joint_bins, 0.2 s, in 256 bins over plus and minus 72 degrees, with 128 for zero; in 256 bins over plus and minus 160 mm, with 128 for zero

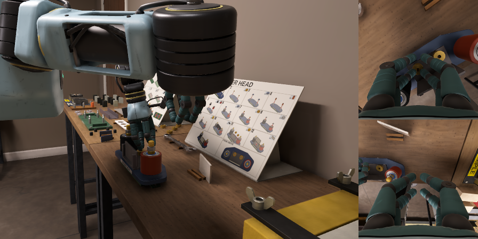R joints 80 60 -66 129 -84 104 -24, 364 -199 205, 0 0 -100, 5 -100 0, 6, tips 19 -11 131, 19 11 131, -19 11 131, -19 -11 131. L joints 105 25 -117 125 -103 60 -20, 360 23 76, 18 -13 -98, -54 -84 1, 7, tips 19 12 131, 19 -11 131, -19 -12 132, -19 11 132. Torso joints 735. Base. Camera 62 -745 334, 46 86 -21, 88 -47 3

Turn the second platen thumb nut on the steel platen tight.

128 128 128 128 128 128 128 16 128 128 128 128 128 128 128 128 128 128 128 128 125 125 131 123 133 139 169 16 128 128 128 128 128 128 128 128 128 128 128 128 128 128 128 128
